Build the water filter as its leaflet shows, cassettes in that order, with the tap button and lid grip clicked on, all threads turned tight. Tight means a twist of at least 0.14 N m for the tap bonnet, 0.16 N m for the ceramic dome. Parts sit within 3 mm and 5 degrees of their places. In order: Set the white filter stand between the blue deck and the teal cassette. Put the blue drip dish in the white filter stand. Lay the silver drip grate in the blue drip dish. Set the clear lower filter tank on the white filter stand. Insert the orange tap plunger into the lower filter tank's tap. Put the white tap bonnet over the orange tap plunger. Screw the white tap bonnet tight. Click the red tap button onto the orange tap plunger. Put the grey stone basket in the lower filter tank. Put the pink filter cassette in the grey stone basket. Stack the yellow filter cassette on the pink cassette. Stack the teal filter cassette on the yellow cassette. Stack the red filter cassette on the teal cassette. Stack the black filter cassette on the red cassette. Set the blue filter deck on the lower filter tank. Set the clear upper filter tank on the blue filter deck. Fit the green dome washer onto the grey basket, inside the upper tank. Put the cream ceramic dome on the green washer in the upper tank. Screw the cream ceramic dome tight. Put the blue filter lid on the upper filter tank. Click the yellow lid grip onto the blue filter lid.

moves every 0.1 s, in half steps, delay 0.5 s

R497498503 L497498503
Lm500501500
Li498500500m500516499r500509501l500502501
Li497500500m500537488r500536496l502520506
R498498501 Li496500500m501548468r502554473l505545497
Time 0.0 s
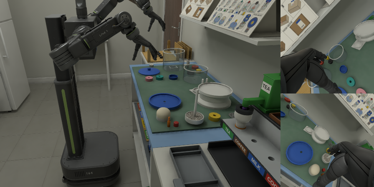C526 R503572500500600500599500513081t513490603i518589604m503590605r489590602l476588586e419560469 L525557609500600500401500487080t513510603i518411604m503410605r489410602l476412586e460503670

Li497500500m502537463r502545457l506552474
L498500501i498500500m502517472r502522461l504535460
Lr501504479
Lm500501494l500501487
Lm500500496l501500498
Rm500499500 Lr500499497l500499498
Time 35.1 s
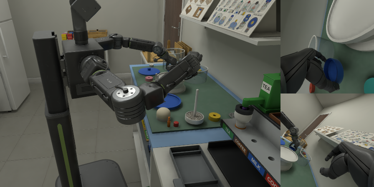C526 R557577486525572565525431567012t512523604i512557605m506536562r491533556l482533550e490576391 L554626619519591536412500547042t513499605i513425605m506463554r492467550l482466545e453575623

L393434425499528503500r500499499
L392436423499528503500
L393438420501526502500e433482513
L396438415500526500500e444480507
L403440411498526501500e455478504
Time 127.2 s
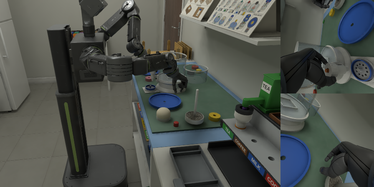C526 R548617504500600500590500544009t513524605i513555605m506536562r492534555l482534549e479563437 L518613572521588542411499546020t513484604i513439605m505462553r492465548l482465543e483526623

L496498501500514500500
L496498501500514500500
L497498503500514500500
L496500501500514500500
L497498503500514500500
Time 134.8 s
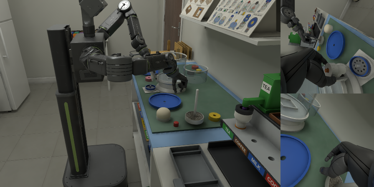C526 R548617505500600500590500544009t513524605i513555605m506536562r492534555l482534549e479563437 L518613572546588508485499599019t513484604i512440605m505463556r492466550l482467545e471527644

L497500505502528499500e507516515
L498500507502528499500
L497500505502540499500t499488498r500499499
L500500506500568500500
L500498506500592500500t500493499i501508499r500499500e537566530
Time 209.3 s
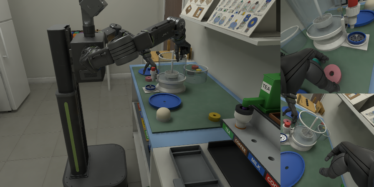C526 R548577510501600501557499582013t513522605i513557606m506536562r491533556l482533550e481549442 L514635614476594477410487542066t513498605i520417606m505421605r491466555l482467550e448569679

Lt500507499i500498498m500497500
Li500497498
Li500498499
hold
R499500503
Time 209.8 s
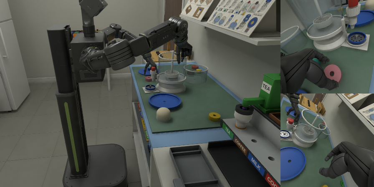C526 R548577505500600501555499583013t513522605i513557606m506536562r491533556l482533550e480551440 L514635614476594477410487542066t512499605i520422607m506420605r491466555l482467550e448569679

hold
hold
hold
L498502501
L498516501
L497534503501500502500
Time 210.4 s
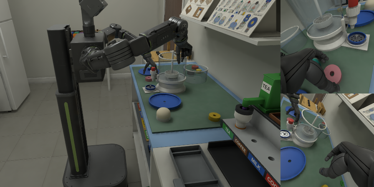C526 R548577505500600501555499583013t513522605i513557606m506536562r491533556l482533550e480551440 L514635614476594477410487542069t512501604i520419605m505420605r491466555l482467550e448569679

L496542501
L496540501t500496500i500502500m500503500
L498526501t500491500i500508500m500508500
L498516501t500487500i500511500m500512500
Lt500488500i500511500m500512500
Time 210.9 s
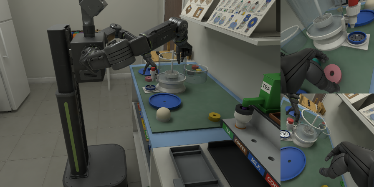C526 R548577505500600501555499583013t513522605i513557606m506536562r491533556l482533550e480551440 L514637614476594477410487542069t512501604i520419605m505420605r491466555l482467550e449570679

Lt500495500i500505500m500505500
Li499500500m500501500
Lt500489500i499502500m500503499r500500498l500500498
Lt501482499i499506500m500506499
Lt501482498i500507500m500507499r500500498l501500498
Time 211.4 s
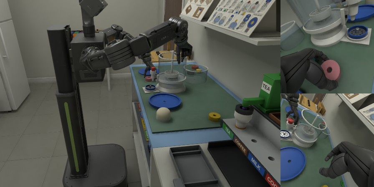C526 R548577505500600501555499583013t513522605i513557606m506536562r491533556l482533550e480551440 L514642615475594477410486542051t513493604i520428606m506429606r491466555l482467550e450571679

L499498498t501482498i500508500m499509499r500500498l501500498
L499480498t500483498r500500498
L499458498497498499500r500500498l500500498
L499430498i499509499r500500498l500500498
L501408497
L503388495500500500500r500500498l500499498e489464499
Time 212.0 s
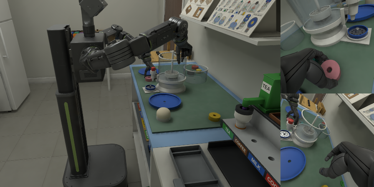C526 R548577505500600501555499583013t513522605i513557606m506536562r491533556l482533550e480551440 L514643615475594478410486542050t513491605i520428606m505428605r491466553l482467548e450571679

L506372492
L511364488
L514360483r500499498l500499498
L519362475
L526364469
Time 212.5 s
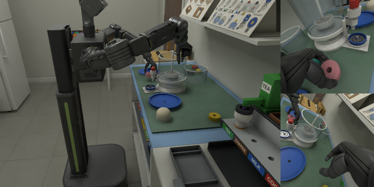C526 R548577505500600501555499583013t513522605i513557606m506536562r491533556l482533550e480551440 L515630614476594476410487541049t513491605i520429605m505429605r492466550l482467545e447569679

L536370460e549438468
L545376450e558432459
L556386438r500499499e570432449
L566398429e579434438
L572406423e584438428
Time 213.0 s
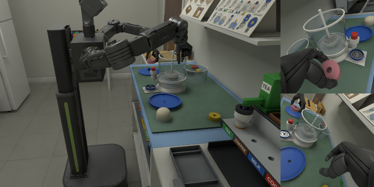C526 R548577505500600501555499583013t513522605i513557606m506536562r491533556l482533550e480551440 L518603611476594477410487541049t513491605i520429605m505429605r492465548l482465543e449560677

L577416419e586444419
L581428416e585452411
L582442414
L577468419
L568496429
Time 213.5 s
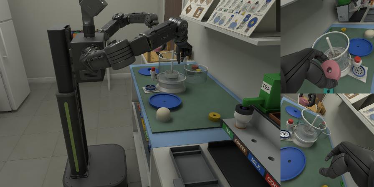C526 R548577505500600501555499583013t513522605i513557606m506536562r491533556l482533550e480551440 L530581599475594477410486542049t513491605i520429605m505429605r492464547l482465543e462547667

L549522449
L532536467
L514532485
L505520494
hold
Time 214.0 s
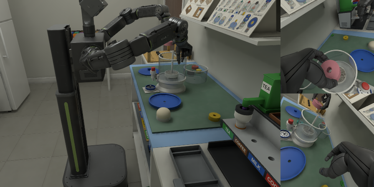C526 R548577505500600501555499583013t513522605i513557606m506536562r491533556l482533550e480551440 L545571583475594477410486542049t513491605i520429605m505429605r492464547l482465543e478540650

hold
hold
hold
hold
Lt499483498i499508500m501509499
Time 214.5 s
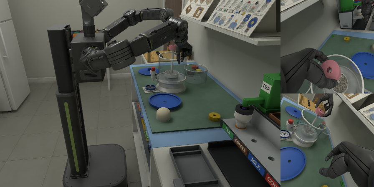C526 R548577505500600501555499583013t513522605i513557606m506536562r491533556l482533550e480551440 L549576578475594477410487542049t513491605i520429605m505429605r492464547l482465543e482542646

L497498505
hold
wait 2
Lt502484498m500510498
hold
hold
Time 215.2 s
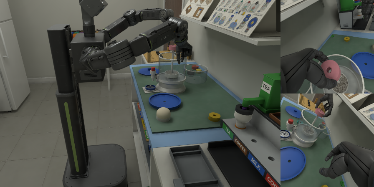C526 R548577505500600501555499583013t513522605i513557606m506536562r491533556l482533550e480551440 L550576578475594477410487542050t511491605i520429606m506428606r492464547l482465543e482542647

L496504499502500499500
L496510499504500499500
L496516499506500498500
L496520499e501498497
L496528501e503504501
L496538501e503510503
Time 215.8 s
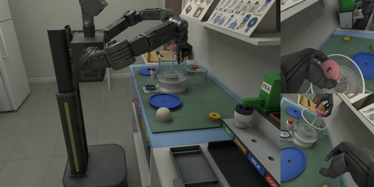C526 R548577505500600501555499583013t513522605i513557606m506536562r491533556l482533550e480551440 L550576579475594477410487542050t512491605i520429606m506429605r492464547l482465543e482542647

L496554501e506520506
L498570501e509526508
L496586501e509532510
L496594501e511536509
L497600503e513540508
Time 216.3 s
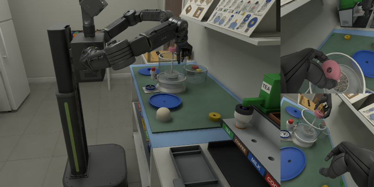C526 R548577505500600501555499583013t513522605i513557606m506536562r491533556l482533550e480551440 L549580578476595479410486541050t512491605i520429606m506429605r492464547l482465543e482542647

L496598501t502483498e514540506
L496590501e513536502
L496578501e513532500
L496560501e510526499
R496498501 L496544501e508520500
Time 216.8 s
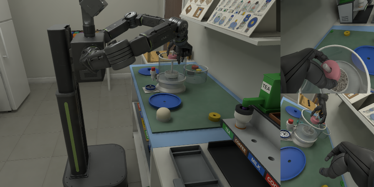C526 R548577505500600501555499583013t513522605i513557606m506536562r491533556l482533550e480551440 L549595578476595479410486541050t512491605i520429606m506429605r492464547l482465543e483548649

Le506512498
L498512501
hold
L498500501
hold
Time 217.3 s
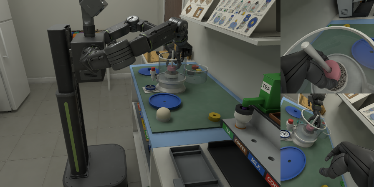C526 R548577505500600501555499583013t513522605i513557606m506536562r491533556l482533550e480551440 L549612578476595479410486541050t512491605i520429606m506429605r492464547l482465543e485554649

hold
Lt501491500i500504500m500504500
L498496501t499500500i500501500m500501500
Lt500501500i500499500m500499500
Lt500501500i500498500m500498500
Lt500502500i500497500m500498500
Lt500502500i500497500m500497500
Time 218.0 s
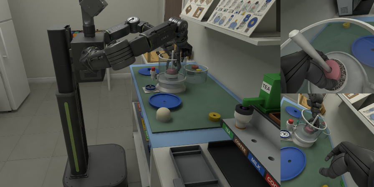C526 R548577505500600501555499583013t513522605i513557606m506536562r491533556l482533550e480551440 L549614578476595479410486541050t513491605i520429606m506429605r492464547l482465543e486554649

Lt500505500i500496500m500496500r500500502l500501503
Lr500501503
Lr500502506l501501505
Lr500500504l501501504
Lr500500502l500500503
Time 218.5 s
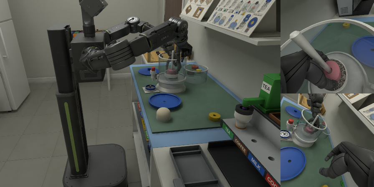C526 R548577505500600501555499583013t513522605i513557606m506536562r491533556l482533550e480551440 L549614578476595479410486541055t512494605i520426606m506426606r492464547l482465543e486554649

Lr500500502
Ll500500501
Rt500497501i500505501m499500504
Rt499487501i501515501m499502517 Lr500500502
Rt500476500i504525500m498519535 Ll500500501
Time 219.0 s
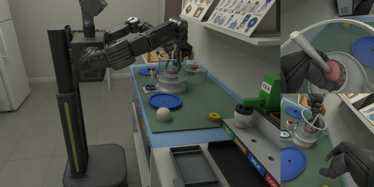C526 R548577505500600501555499583013t513522605i513557606m506536562r491533556l482533550e480551440 L549614578476595479410486541063t512498605i520423606m506423606r492465552l482467548e486554649

Rt500472498i507526498m498547538
Rt501479497i505519497m500546525
Ri504509498m502536509
Rm502517500 Ll501501500
Ri501501500m501508500
hold
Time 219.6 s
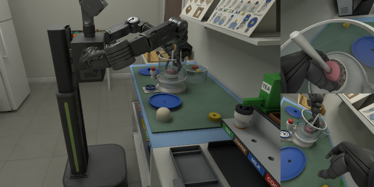C526 R548577505500600501555499583041t512506606i515575607m504543588r491533556l482533550e480551440 L549614578476595479410486541063t512498605i520423606m506423606r492466555l482467550e486554649

R498500501t499507501i500495501m500497500 L496496501
R509514495501506502500t499508501i500494501m500495500 L496480501
R524532488501514504500i500494501m500495500 L496460501499502498500
R542554481502524508500i500496500m500495500 L497432503501504497500
R557572474503530510500t500504501i500499500m500499500 L497412505503506495500e489466497
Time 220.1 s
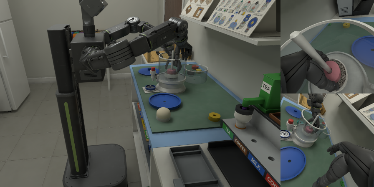C526 R548577505500600501555499583081t513490603i520589604m505590605r491533556l482533550e480551440 L549614578476595479410486541063t512498605i520423606m506423606r492466555l482468550e486554649

R569590466506538513500t500508501i500497500m500497500r500500499l500500499 L498392513506508494500e483458499
R578602461507542515500t501500500i500499500r500501500l501500500 L497380524508510491500e477454501
R583610457509546514500t500498500 L495380545508512491500
R587614456509548514500l500500501e542526527 L494390569507512489500
R587616456510550512500m500499500e547530531 L492420597507512489500
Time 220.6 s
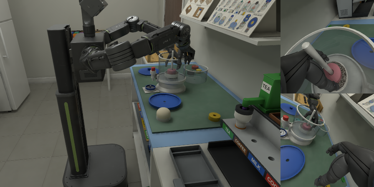C526 R554584502497600502563501577072t512498604i520581605m505583605r491533556l482533550e482553441 L549605579477595480410487543063t512498605i520423606m506423606r492466555l482468550e484551649

R587616456510550512500e549532537 L489454619507512489500
R586614454512550511500 L480492630507512489500
R586612454514548510500r500499500 L470518633507512489500
R579604459513544508500 L458540626507512489500
R570596463512540505500 L448554617509512489500e425546569
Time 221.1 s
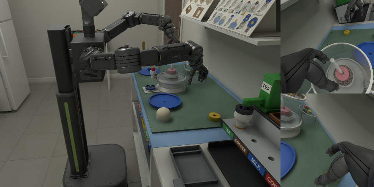C526 R570605494488599511583504555070t512498605i520580605m505581605r491534556l482533550e489558445 L549584588482597486413491548063t512498605i520423606m506423606r492466555l482468550e478544653

R558580469509534503500 L438566605509512489500e420548565
R545562476507528502500 L433576594507512489500e416552560
R531540484504520501500 L434586583507512489500e418558553
L437594574507512489500e425554542
R506508498 L449596558506512492500
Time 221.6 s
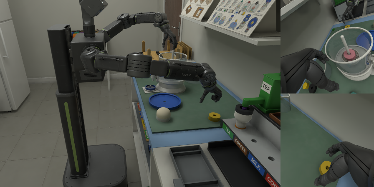C526 R586626486485596524596508528070t512498605i520580605m505581605r491533556l482533550e499568453 L544587613489599492417495555063t512498605i520423606m506423606r492466555l482468550e466551667

L459592542506510492500
R497500499500500500500 L472580525505508494500
L483566514505506494500
L492546507
R498498501 L495526504501502497500
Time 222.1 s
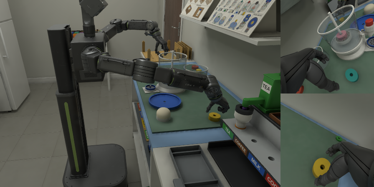C526 R593635482487595529598509516070t512498605i520580605m505581605r491533556l482533550e503574458 L533604630496600497421499561063t512498605i520423606m506423606r492466555l482468550e449562678

hold
hold
L497498499
hold
hold
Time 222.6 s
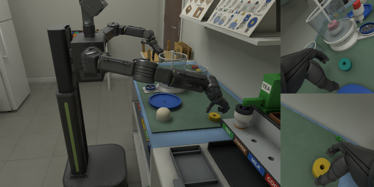C526 R593635482487595529598509516070t512498605i520580605m505581605r491533556l482533550e503574458 L530616634500600500424500564063t512498605i520423606m506423606r492466555l482468550e445567680

hold
L499498498
hold
L499498498
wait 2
R497514499
R497532497
R497540497502500499500
R496538499t500501500i500498500m500497500
R496526499t500507500i500492500m500491500
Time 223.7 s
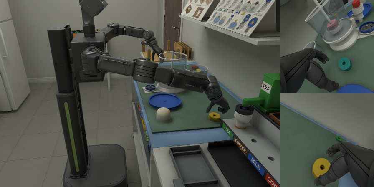C526 R593635482487595529598509516070t512498605i520580605m505581605r491533556l482533550e503574458 L530617634500600500424500565063t512498605i520423606m506423606r492466555l482468550e445567680

R498514501t500510500i500489500m500488500
Rt500510500i500489500m500488500
R498502501t500509500i500496500m500495500
Rt500499500i500501500m501500500
Rt500506500i500498500m500498500r500500499l501500499
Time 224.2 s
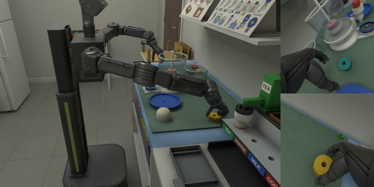C526 R593641482487595530598508516065t512500605i520578605m505577605r491533556l482533550e504578459 L530617634500600500424500565063t512498605i520423606m506423606r492466555l482468550e445567680

Rt501512499i500494499m500494499r500500497l501500498
Rt501517498i500491499m500492498
R496496501m500492498l501500498
R495478504t501517498i499491499m500490498r500500498l501500498
R491458511497502499500r500500498e495466491 Le506500498
R482436531r500500498l500500498e491444486
R471422555r500500498l500500498e489430485
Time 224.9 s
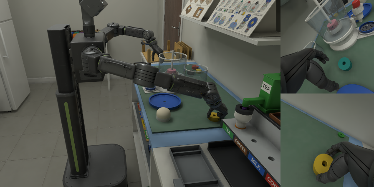C526 R593642482487595530598508516050t513507605i520569605m505570605r492533554l482533549e504579459 L530617634500600500424500565063t512498605i520423606m506423606r492466555l482468550e445567680

R461410575500500500500e482430483
R455402590t500517498r500500498l500500498e481434485
R451396597
R449394600e486446496
R449394600r500501499l500501499e489446504
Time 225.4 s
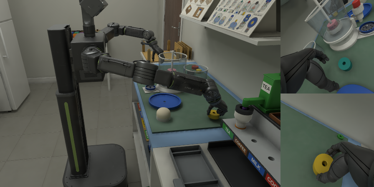C526 R592636485488595529599508515049t513507605i520569605m505569605r492533551l482533546e502571457 L530617633500600500424500565063t512498605i520423606m506423606r492466555l482468550e445567680

R450394601e493446513
R450394601e496440522
R450396601e499438530
R448398602r500501499l500501499e499438536
R448398602e500438542
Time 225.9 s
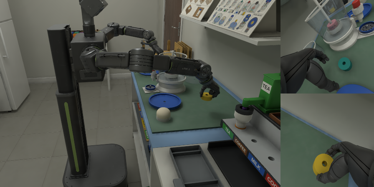C526 R583617503488595529599508515049t513507604i520569605m505569605r492533549l482533544e498559454 L530617634500600500424500565063t512498605i520423606m506423606r492466555l482468550e445567680

R449400604e500440548
R447402607e502440554
R446408609r499501499e502442560
R443412612e502442566
R442420617e500444573
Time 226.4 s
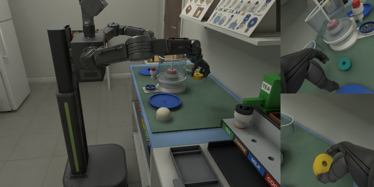C526 R574597523488595529599508515049t512507604i520569605m505569605r492534548l482535543e498546459 L530617634500600500424500565063t512498605i520423606m506423606r492466555l482468550e445567680

R441428619e500448580
R438446624e501454585
R439466626e502462587
R440490617e503470585
R447510605e503480577
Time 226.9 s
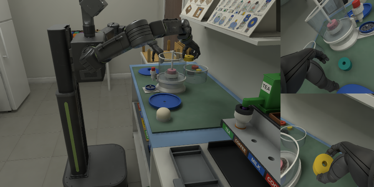C526 R564579544488595529599508515049t512507604i520569605m505569605r491535547l482535543e498534471 L530617634500600500424500565063t512498605i520423606m506423606r492466555l482468550e445567680

R459526578
R472536553
R483530526
R491518511
hold
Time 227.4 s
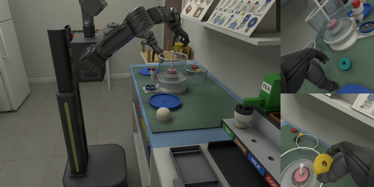C526 R553571569488595528599508515049t512507604i520569605m505569605r491536547l482535543e498526487 L530617634500600500424500565063t512498605i520423606m506423606r492466555l482468550e445567680

hold
Rt502517499r500501500
hold
hold
hold
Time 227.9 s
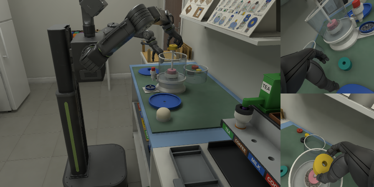C526 R549576578488595529599508515049t512507604i520569605m505569605r491536547l482535543e499526493 L530617634500600500424500565063t512498605i520423606m506423606r492466555l482468550e445567680

R498498494
hold
hold
R499498496
hold
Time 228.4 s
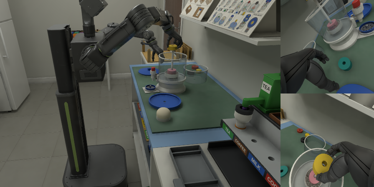C526 R549576578488595529599508515049t513507605i520569605m505569605r491536547l482535543e499526493 L530617634500600500424500565063t512498605i520423606m506423606r492466555l482468550e445567680

Rt500518498
hold
hold
R499504496
R501508496
R503516495
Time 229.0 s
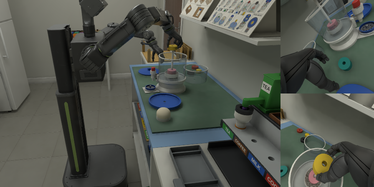C526 R549576578488595529599508515049t513507605i520569605m505569605r491536547l482535543e499526492 L530617634500600500424500565063t512498605i520423606m506423606r492466555l482468550e445567680

R501520496
R499526496
R497534497
R497546497
R499560496e511512507
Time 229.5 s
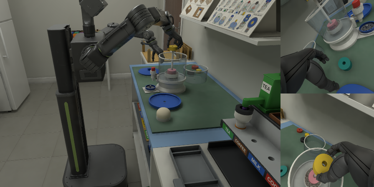C526 R550577578488595529599508515049t513507605i520569605m505569605r491536547l482535543e499527492 L530617634500600500424500565063t512498605i520423606m506423606r492466555l482468550e445567680

R499574498
R497582499
R497586497
R497586497
R497576497e515522516
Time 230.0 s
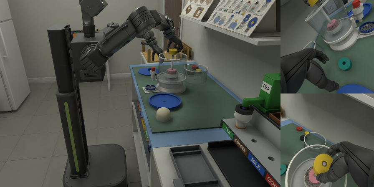C526 R550585577488595529599508515049t513507605i520569605m505569605r491536547l482535543e501529492 L530617634500600500424500565063t512498605i520423606m506423606r492466555l482468550e445567680

R497564497e514520517
R497548497e514520510
R497536497e515524502
R497522497
hold
